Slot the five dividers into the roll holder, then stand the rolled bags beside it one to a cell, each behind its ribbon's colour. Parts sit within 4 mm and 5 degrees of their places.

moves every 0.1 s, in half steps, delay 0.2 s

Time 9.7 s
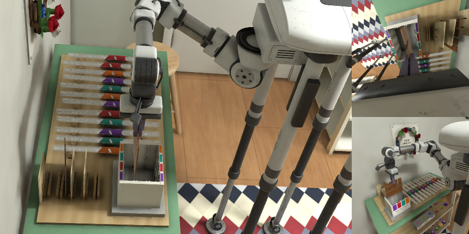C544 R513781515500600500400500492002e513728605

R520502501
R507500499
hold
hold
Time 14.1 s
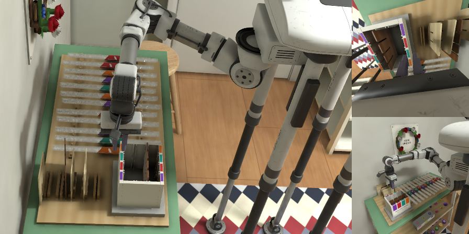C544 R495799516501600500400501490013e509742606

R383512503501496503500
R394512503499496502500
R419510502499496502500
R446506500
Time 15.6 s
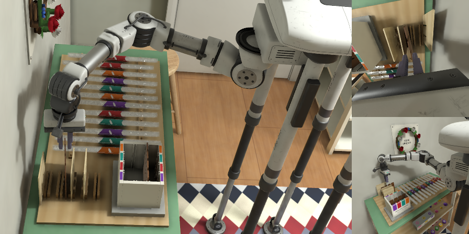C544 R459804517500600500401500485013e505748595

R502556501
R500536500
R500516500
hold
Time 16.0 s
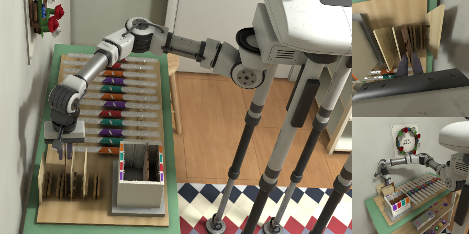C544 R459816517500600500401500484013e504753596

hold
R500498500500500500487
hold
hold
hold
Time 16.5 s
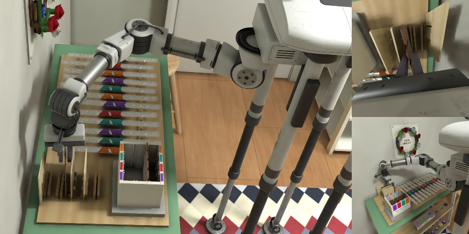C544 R459818517500600500401500484013e504754596

hold
hold
hold
hold
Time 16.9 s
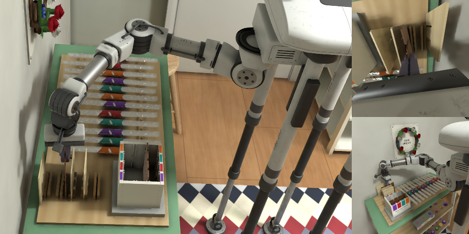C544 R459817517500600500401500484002e504754596

R500492500
R500482500
R500460500
R499440502
R499414502
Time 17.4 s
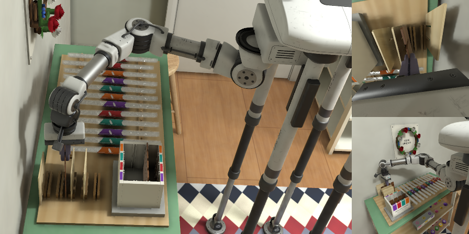C544 R459815517500600500401500484002e504754596

R500398500
R503390499
R510394498
R528412498501502498500
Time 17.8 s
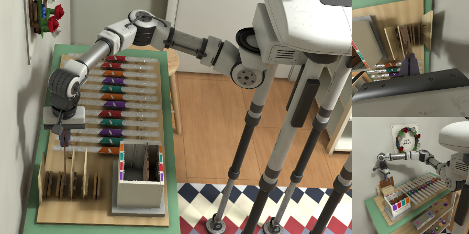C544 R459800517500600500401500484002e505746595

R548434497
R575464497500504500500
R596484496500506500500
R609498496500506500500
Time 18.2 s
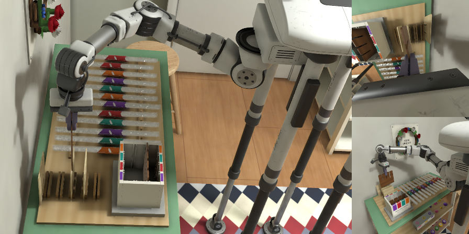C544 R466781517500600500401500485002e507737595

R614502494499506497500
R616504495499506497500
R616504495501508498500e508492520
R606504494
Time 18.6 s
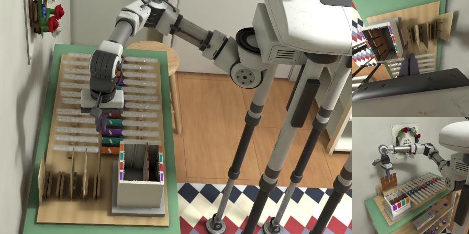C544 R487781516500600500401500489002e510733602

R592504494501506498500
R564504496
R541502498498502499500
R521502499
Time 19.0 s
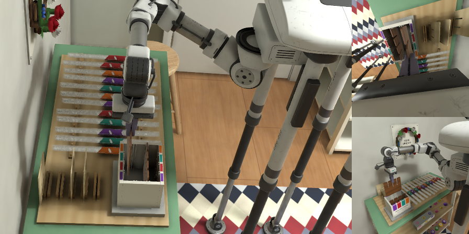C544 R507781515500600500400500493002e512731605

hold
hold
hold
hold
hold
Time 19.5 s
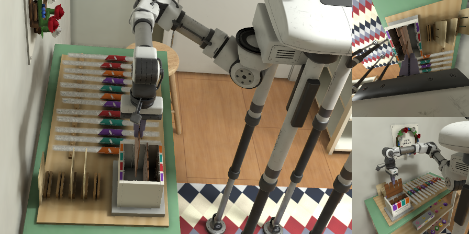C544 R511782515500600500400500494002e512730606

hold
R500504500
R500510500
R500522500
R500536500
R500556500
R500574500
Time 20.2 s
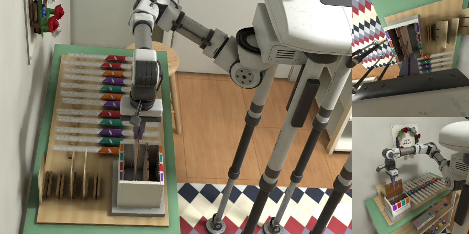C544 R511785515500600500400500494002e512731606

R500590500
R500596500
R500588500
R500570500
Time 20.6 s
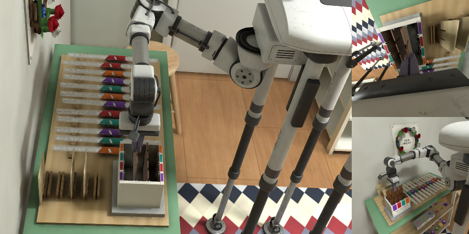C544 R511798515501600500400500494002e510737606

R500544500
R500524500500502500515
hold
hold
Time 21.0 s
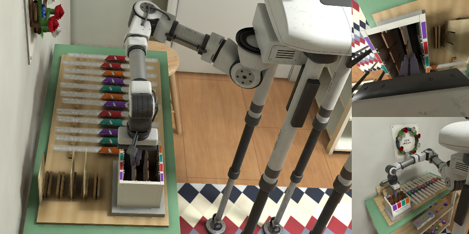C544 R511813515501600500400501494002e508744605

hold
hold
hold
hold
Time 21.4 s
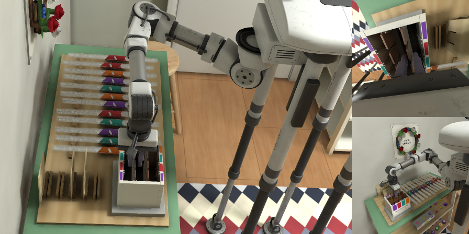C544 R511813515501600500400501494017e508744605

hold
R500484500
R498466499
R493442501
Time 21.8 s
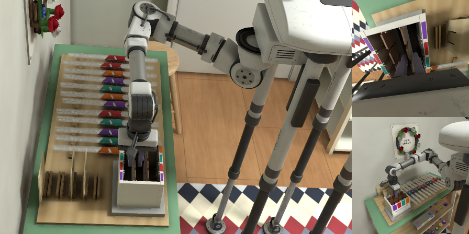C544 R511813515501600500400501494017e508744605

R482430500500500500503
R456442499
R431468495
R404498495
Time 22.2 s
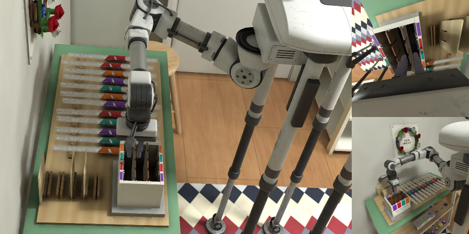C544 R509802515501600500400501494017e509740606

R389518494
R386526495
R394524494
R420518494
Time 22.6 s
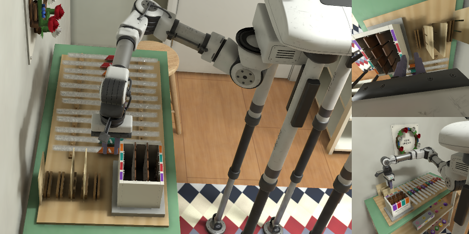C544 R490801514501600500400501494020e508741603

R448512497
R474506498
hold
hold
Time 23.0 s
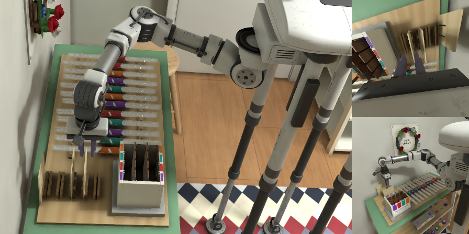C544 R475805513501600500400501494020e506744598

hold
hold
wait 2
R500516500
R500536500
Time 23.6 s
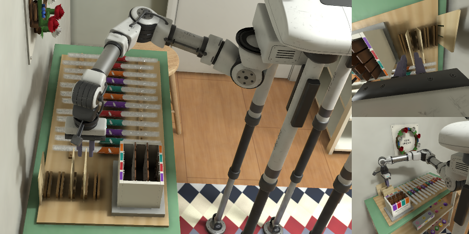C544 R474805513501600500400501494020e506744598

R500558500
R500568500
R500556500
R500534500
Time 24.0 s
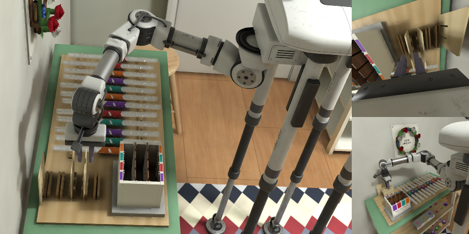C544 R474813513501600500400501494020e506747598

R500514500
hold
hold
R500498500502500501480
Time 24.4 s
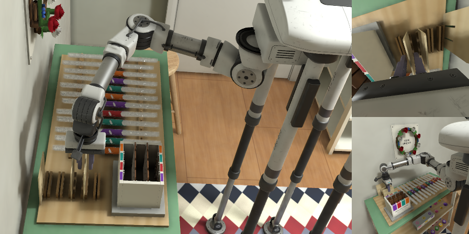C544 R475819513501600500400501494020e505751598

hold
hold
hold
hold
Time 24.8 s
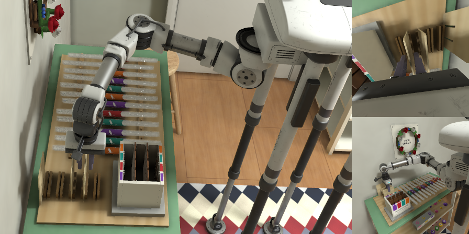C544 R475819513500600500400500494020e505751597

hold
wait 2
R500492500
R500480500
R500454500
